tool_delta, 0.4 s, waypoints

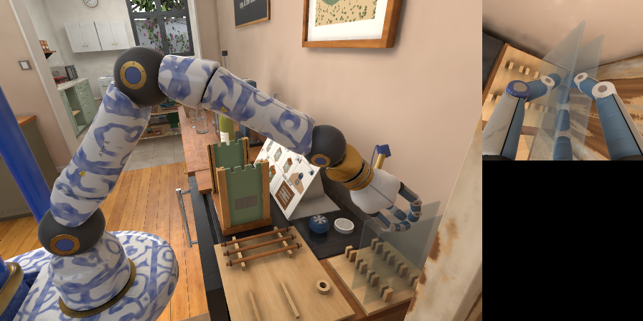R 314 347 401, 72 69 2, 15 -13 -98, 7, tips 0 -11 147, 9 6 148, -10 6 148. Base. Camera 539, -3 44 90, 100 6 0

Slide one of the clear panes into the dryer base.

R500500500500500500497t500519489i476486482m525486483 B500500500
